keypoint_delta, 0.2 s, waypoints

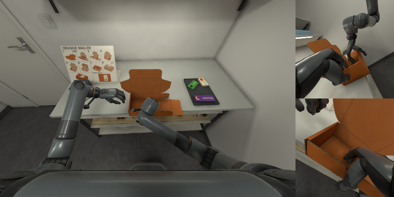R -3 601 351, 0 99 -10, 2 10 99, 78, tips 17 0 123, 28 96 125, 6 92 124, -17 94 121. L -176 518 380, 45 89 9, -88 46 -14, 17, tips 17 -31 123, 25 -64 124, 6 -64 124, -14 -64 121. Base. Head 0 52. Camera 1444, 0 79 62, 100 0 0

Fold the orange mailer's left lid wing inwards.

R500510503500496488501503496t500500500i500497500m500508502r500501500 L455508501531486513518483516t500496499i500501500m500500500r500501500 B500500500 E497496
